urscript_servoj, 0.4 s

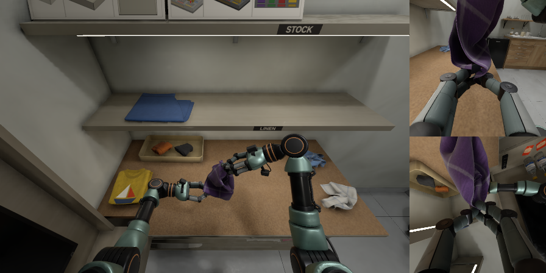R joints 18 8 112 65 -104 -129, 489 -81 1151, 12 80 -58, -95 26 16, 0, tips 0 -7 145, 12 4 146, -12 1 147. L joints 18 -2 54 83 -87 -17, 490 -14 954, -1 -99 -11, -100 1 0, 0, tips 0 4 146, 12 -3 147, -12 -3 147. Torso joints 850. Base. Head 0 42. Camera 137 0 1619, 74 0 -67, 0 -100 0
servoj([0.3197, 0.1349, 1.9568, 1.1274, -1.8168, -2.2567]) # right
rq_move(255) # right
set_thumb([0.000, -0.007, 0.145]) # right
set_index([0.012, 0.004, 0.146]) # right
set_middle([-0.012, 0.001, 0.147]) # right
servoj([0.3152, -0.0349, 0.9457, 1.4406, -1.5239, -0.3045]) # left
rq_move(255) # left
set_thumb([0.000, 0.004, 0.146]) # left
set_index([0.012, -0.003, 0.147]) # left
set_middle([-0.012, -0.003, 0.147]) # left
set_torso([0.850])
set_base([0.000, 0.000, 0.0000])
set_head([0.0013, 0.7344])

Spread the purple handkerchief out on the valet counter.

servoj([0.2855, 0.1980, 1.9370, 1.1975, -1.7460, -2.1494]) # right
set_thumb([0.000, 0.019, 0.130]) # right
set_index([0.012, -0.015, 0.136]) # right
set_middle([-0.012, -0.019, 0.135]) # right
servoj([0.2229, 0.0044, 1.2048, 1.4455, -1.5184, -0.1344]) # left
set_thumb([0.000, -0.022, 0.129]) # left
set_index([0.012, 0.020, 0.135]) # left
set_middle([-0.012, 0.018, 0.135]) # left
set_base([0.000, 0.000, 0.0002])
